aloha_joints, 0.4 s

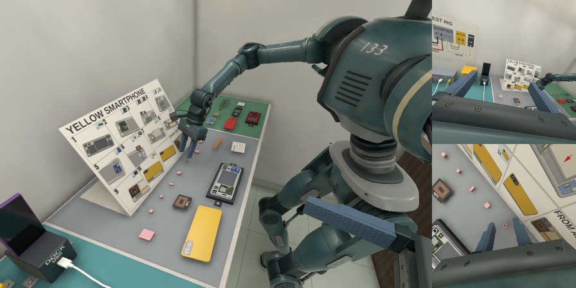R joints 74 34 -100 87 -108 51 14, 531 -111 55, 24 25 -94, 71 -71 0, 38. L joints -18 30 66 124 -70 75 -38, 334 427 369, 86 -50 -7, -50 -86 5, 110. Torso joints 407. Base. Camera 412 519 546, 1 -82 -58, -100 -5 6
[-0.311, 0.517, 1.153, 2.159, -1.220, 1.308, -0.662, 1.00, 1.292, 0.591, -1.745, 1.513, -1.878, 0.889, 0.237, 0.35, 0.407, 0.000, 0.000, 0.000]

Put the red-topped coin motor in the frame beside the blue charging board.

[-0.311, 0.517, 1.152, 2.158, -1.220, 1.308, -0.662, 1.00, 1.284, 0.586, -1.746, 1.505, -1.884, 0.881, 0.237, 0.19, 0.407, 0.000, 0.000, 0.000]
